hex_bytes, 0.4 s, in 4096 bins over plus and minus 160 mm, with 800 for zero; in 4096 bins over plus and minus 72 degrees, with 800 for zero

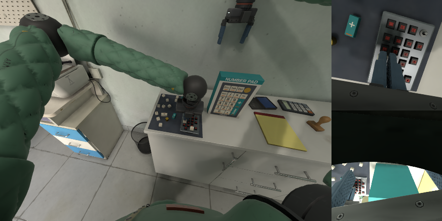R 327 140 639, 0 100 0, 99 0 11, 110. L 105 418 372, 4 98 21, 98 1 -20, 4. Camera 466, 0 70 71, 100 0 0

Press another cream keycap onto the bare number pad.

81380981280080080000083E7EB7187FB802801CDC
